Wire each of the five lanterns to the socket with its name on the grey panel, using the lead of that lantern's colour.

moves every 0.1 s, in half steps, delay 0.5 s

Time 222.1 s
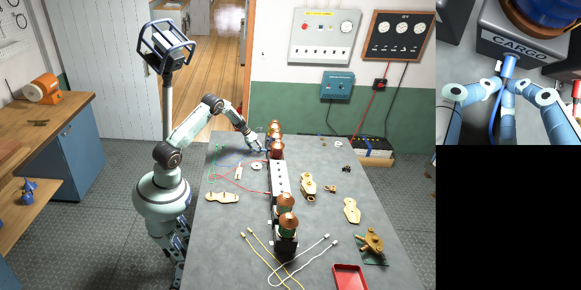C535 R573788654560579485475500403005t500483647i507503648m493503648e494683613

R513500498t500512494i483492489m518491488
R515500499t500514493i481491487m521490486
R519500497
R521502496t500510495i485493491m517493490
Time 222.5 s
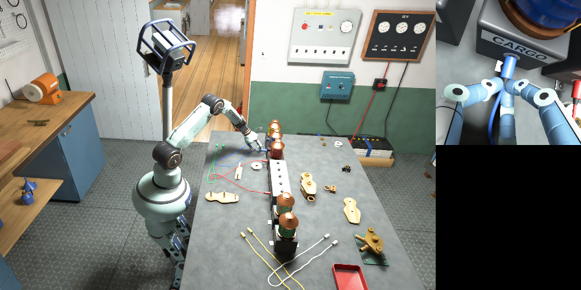C535 R573788654560579485475500403002t500484647i505501647m494501648e494683613

R522502496t500511495i485492490m518492489
R527504496i484492490m519491488
R527506496t500507497i490493494m517493491
R529506495t500505498i494495496m516494492
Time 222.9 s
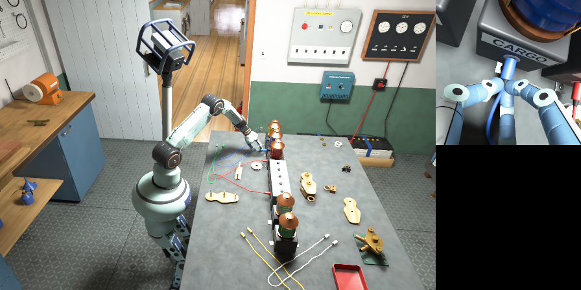C535 R573788654559579485475500403001t500485646i504501647m494501648e494684613

R530506494t500505498i494494496m517494491
R535506494t500506498i494492495m519492490
R537506493t500506498i493491495m520492489
R505504497500500500500t500506498i493490494m522491487
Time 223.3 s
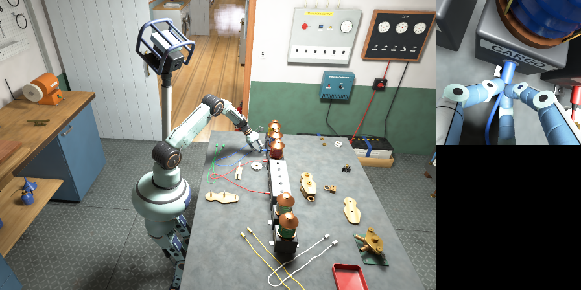C535 R575787654559579485476500403001t500486645i500503645m490502649e495684612

Rt500507497i492489493m523490486
Rt500509497i490489492m523490486
R510504497t500509496i489489491m524489485
Rt500510495i488488490m525489483
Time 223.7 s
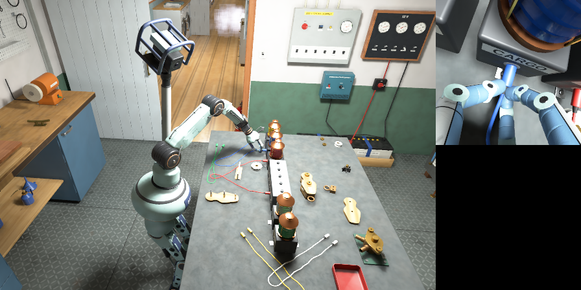C535 R576787655559579485476500403003t500488644i498505644m489503650e495685612

Rt500511495i487488489m526488483
Rt500512494i486487488m527488481
R504504498i485487487m528487480
R499504498t500513494i484486487m529487480
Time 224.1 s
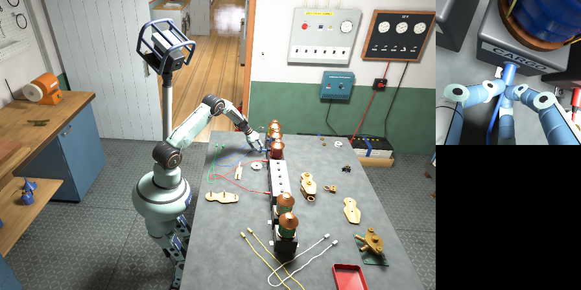C535 R575787654559579486477500403002t500487645i499504645m490503650e495684612

R495504498t500514493i483486486m530486479
R491504500t500515492i482486484m531486477
R488504499t500516491i481485483
R487502500t500517491i480485482m531485476
Rt500518490i479485481m532485474
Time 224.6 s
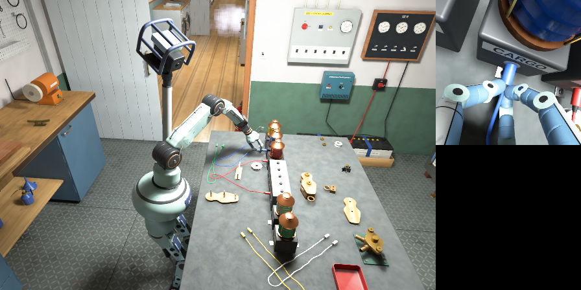C535 R575787654559579486477500403002t500487645i499504645m490502650e495684612

Ri478484480m533485473
hold
hold
Rt500496498i506503503m509499494
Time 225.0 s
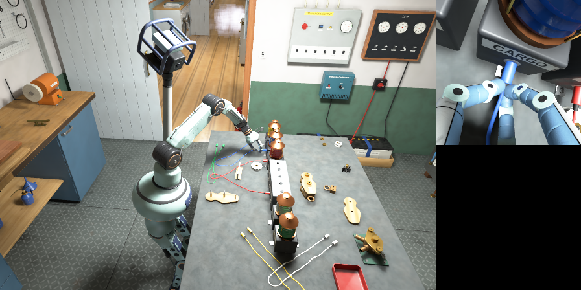C535 R574788654559579486476500403000t500487645i499503645m491501649e494684612

Rt500493498i510506506m496506501
Rt500493498i507504504m497506500
Rt500492498i501502501m498504499
R500500500t500486502i500499498m500501498
Rt500489504i502499499m502499498
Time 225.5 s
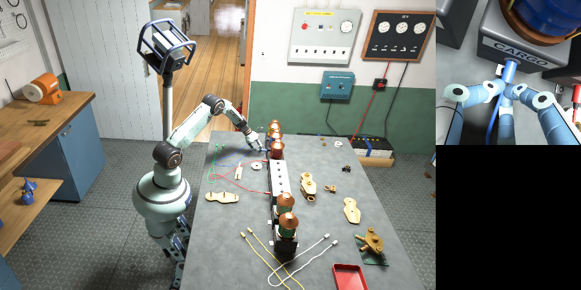C535 R574788654559579485476500403000t500487645i499502645m492501649e494684613

Ri503499499
Ri502499499
hold
hold
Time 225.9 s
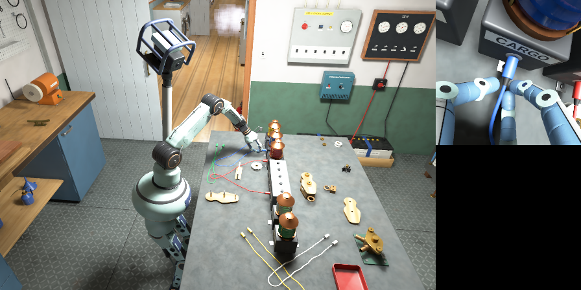C535 R573788654559579485476500403012t500478642i506507649m490506648e494683613

R499484498
R498468496
R497458499499494494500
R496458506500484487500
R495466521502472481500
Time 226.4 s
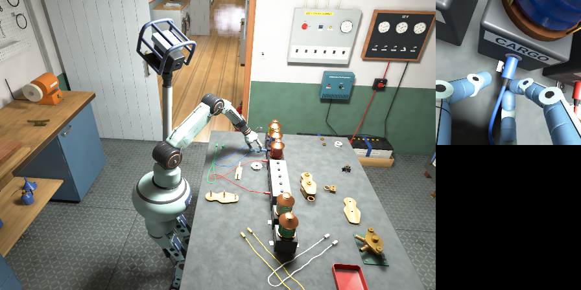C535 R573788654559579485476500403018t500468647i508505647m491505647e494683613

R493480530505464478500
R492492533505460479500
R492496533507458483500
R495498531508458489500
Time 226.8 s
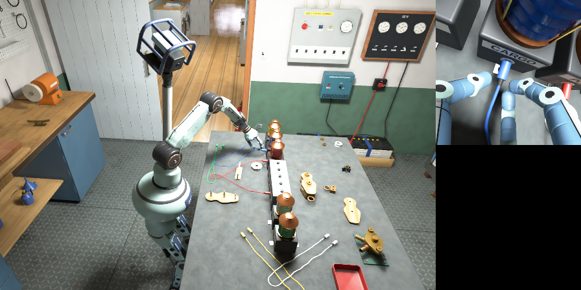C535 R573781654562577487480500402018t500468647i508505647m491505647e492679611

R496498529511460495500
R496498529509460500500
R495500527508462503500
R496500529504462503500
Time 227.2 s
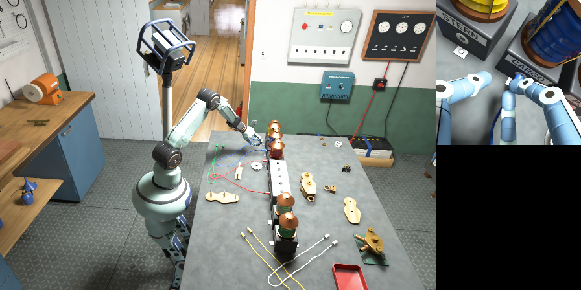C535 R571777661574567508507505400018t500468647i508505647m491505647e489674609

R496500529500464504500
R495500538495464507500
R491502549489466510500
R488510566483472515500
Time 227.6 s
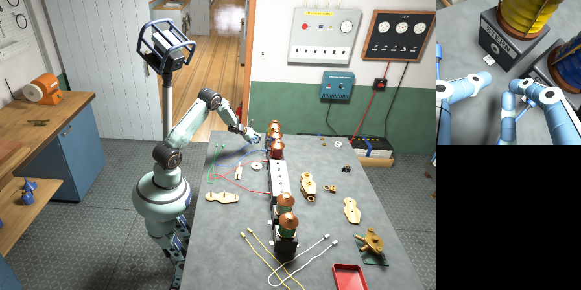C535 R570776668570564531533510406018t500468647i508505647m491505647e490671605

R484516580478478520500
R483518578476480510500
R485520563474480497500
R489518541480486492500
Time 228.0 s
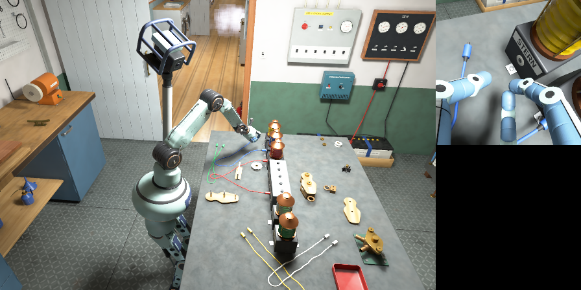C535 R568777676554568550559511420018t500468647i508505647m491505647e493672602

R494512523488492493500
R497504513
R499502503499498498500
hold
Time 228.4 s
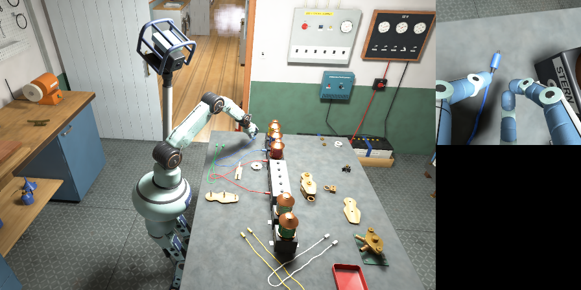C535 R564781692540580544571504430018t500468647i508505647m491505647e494680609

hold
hold
hold
R512510507500498500500
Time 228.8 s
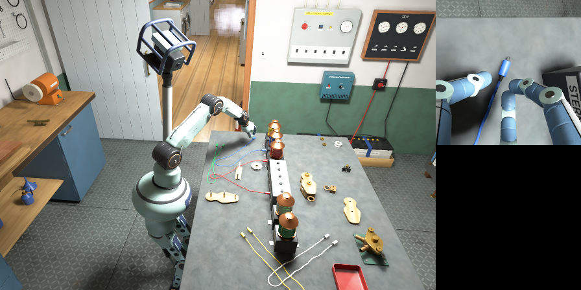C535 R563783696541582540575495433018t500468647i508505647m491505647e493685615

R523520515500494500500
R530534521500492500500
R532540520500490500500
R521540512500492500500
R509534505
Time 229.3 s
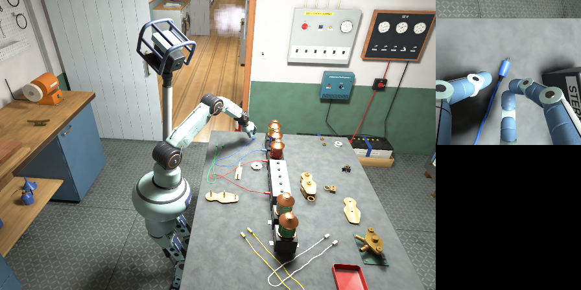C535 R563783696541582540575495434018t500468647i508505647m491505647e493685615

R501524502
R500520500
hold
R499508498m497500501
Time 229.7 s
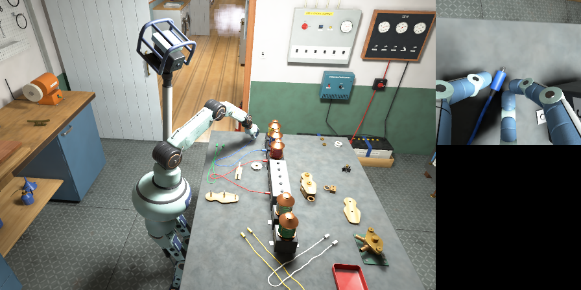C535 R570791700538582542579495439018t500468647i508505647m491505647e497695617

Rm495501501
Rm493501502
Rt500505500i495497500m502498501
R500510500
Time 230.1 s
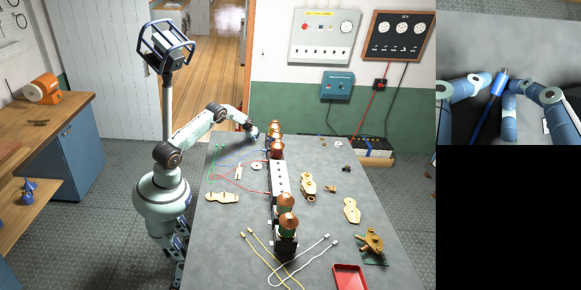C535 R570795701538582543579495439017t500468647i508505647m493505646e498699618

R500512500
R502514499t500505500m502498500
Rt500505500
R501518497t500505500
R501524497t500505500
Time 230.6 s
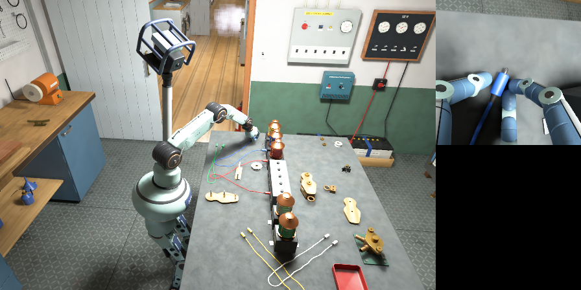C535 R570795701538582543579495439015t500470647i508504648m494504646e498699618

Rt500505499i490496495m506496497
Rt500515494i477489484m518489487
Rt500524488i466483471m528483474
Rt500527486i464482467m531482470
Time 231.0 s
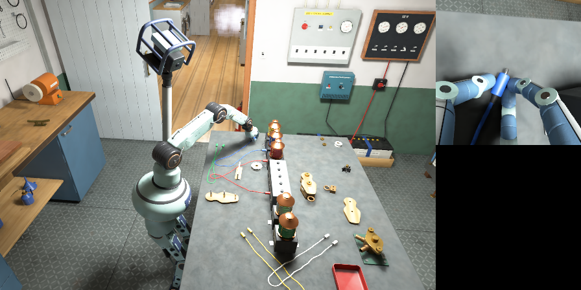C535 R570795701538582544579496439011t500474647i508503649m495503647e498699618

R503522496
Rt500525487
R503520496t500524488i466483469m529483472
R503508496t500522489i467484471m528484474
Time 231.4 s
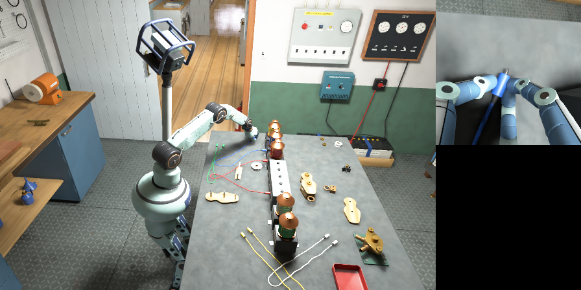C535 R570795701538581544579496439007t500476646i507501648m497502646e498699618

R503492496t500521490i468485473m527484476
R502462495499500498500t500520490i469485474m526485477
R498426492t500517493i472487478m523486481
R492398488503498496500t500513495i477490484m518489486
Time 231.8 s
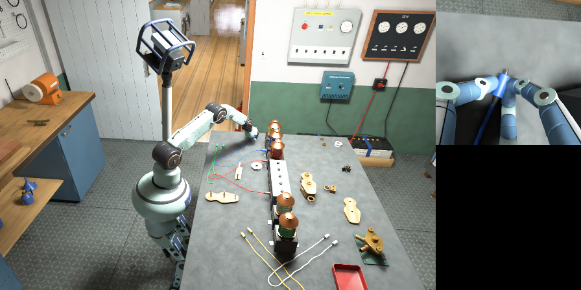C535 R570796701538581544579496439005t500478645i507501647m497502646e498700618

R490378485505500493500
R488368481507500492500t500514494i476489483m519489485
R487364478509500491500t500516493i474488480m522488483
R488366477510500493500t500518492i472487478m524486481
